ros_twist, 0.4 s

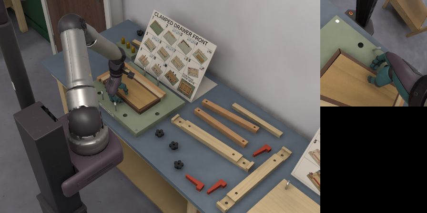R 429 308 54, 48 0 -88, -88 0 -48, 27, tips 15 26 125, 24 68 125, 6 68 125, -10 40 66, -21 39 59. Base. Camera -388 -896 1440, 46 53 -71, 75 -66 0

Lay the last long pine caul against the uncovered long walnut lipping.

twist: {linear: {x: -0.007, y: 0.000, z: 0.050}, angular: {x: 0.00, y: 0.00, z: 0.00}}
gripper: {position: 0.027}
thumb: {thumb_x: 0.000, thumb_y: 0.000, thumb_z: 0.000}
index: {index_x: 0.000, index_y: 0.000, index_z: 0.000}
middle: {middle_x: 0.000, middle_y: 0.000, middle_z: 0.000}
ring: {ring_x: 0.000, ring_y: 0.000, ring_z: 0.000}
little: {little_x: 0.000, little_y: 0.000, little_z: 0.000}
cmd_vel: {linear: {x: 0.000, y: 0.000}, angular: {z: 0.000}}
